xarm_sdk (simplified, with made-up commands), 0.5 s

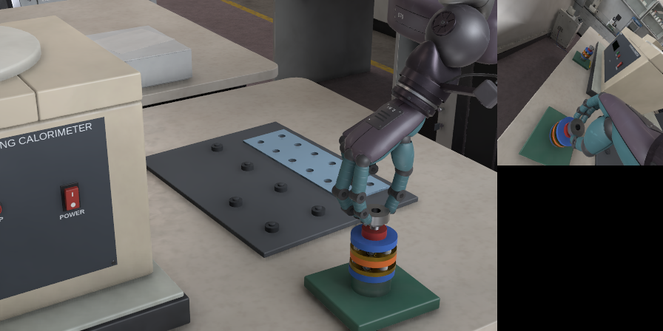R 497 374 138, 0 1 -100, 100 -6 0, 27, tips 13 23 124, 24 65 125, 5 66 125, -10 43 56, -22 42 51. Base. Camera 1063 1104 631, -42 -80 -43, -88 47 -1
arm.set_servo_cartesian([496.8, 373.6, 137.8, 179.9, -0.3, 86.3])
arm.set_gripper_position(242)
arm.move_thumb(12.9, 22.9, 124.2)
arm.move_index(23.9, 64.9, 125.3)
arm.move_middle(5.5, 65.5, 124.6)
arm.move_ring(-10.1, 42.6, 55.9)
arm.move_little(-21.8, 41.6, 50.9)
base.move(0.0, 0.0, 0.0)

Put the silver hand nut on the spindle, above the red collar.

arm.set_servo_cartesian([496.4, 372.7, 137.0, 180.0, 0.0, 18.4])
arm.set_gripper_position(109)
arm.move_thumb(16.1, 38.7, 121.2)
arm.move_index(22.7, 58.2, 123.4)
arm.move_middle(6.4, 61.2, 123.0)
arm.move_ring(-10.1, 42.5, 55.9)
arm.move_little(-21.5, 41.7, 51.2)
base.move(-0.1, -0.2, 0.0)
